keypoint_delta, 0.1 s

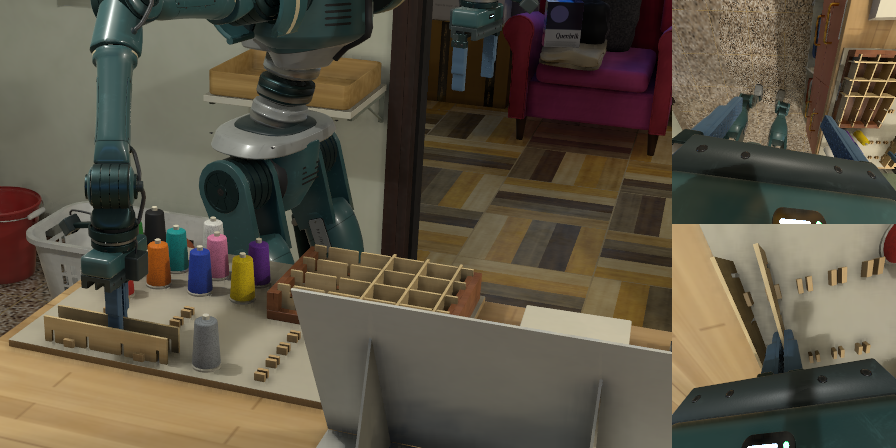R -293 729 1466, 0 100 0, 32 0 95, 3. L 249 448 1880, 0 100 0, -51 0 -86, 110. Base. Camera 772, 1 36 93, 100 -3 0

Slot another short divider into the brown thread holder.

R500488500503499504499499496 B500500500
